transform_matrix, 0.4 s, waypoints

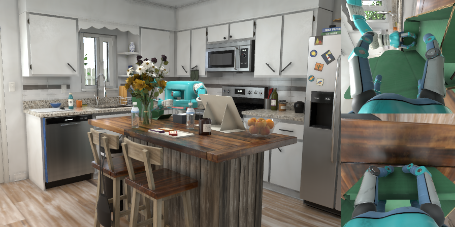R 471 -132 960, 0 -2 -100, -71 71 -1, 29, tips 0 -21 123, 21 0 123, 0 21 123, -21 0 123. L 464 79 1066, -1 -99 -12, -71 9 -70, 126, tips 0 71 124, 70 0 123, 0 -70 123, -85 0 116. Base. Camera 2311 2411 1340, -65 -75 -12, -75 66 0
right matrix: -0.708 -0.706 0.005 0.471 -0.706 0.708 -0.015 -0.132 0.008 -0.014 -1.000 0.960; gripper: 0.029; thumb: 0.000 -0.021 0.123; index: 0.021 0.000 0.123; middle: 0.000 0.021 0.123; ring: -0.021 0.000 0.123
left matrix: -0.709 -0.705 -0.009 0.464 -0.075 0.089 -0.993 0.079 0.701 -0.704 -0.116 1.066; gripper: 0.126; thumb: 0.000 0.071 0.124; index: 0.070 0.000 0.123; middle: 0.000 -0.070 0.123; ring: -0.085 0.000 0.116
base: 0.000 0.000 0.000

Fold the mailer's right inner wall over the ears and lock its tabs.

right matrix: -0.708 -0.706 0.005 0.470 -0.706 0.708 -0.015 -0.132 0.007 -0.014 -1.000 0.960; ring: -0.021 0.000 0.124
left matrix: -0.709 -0.705 -0.010 0.464 -0.075 0.088 -0.993 0.079 0.701 -0.703 -0.115 1.064; ring: -0.071 0.000 0.122
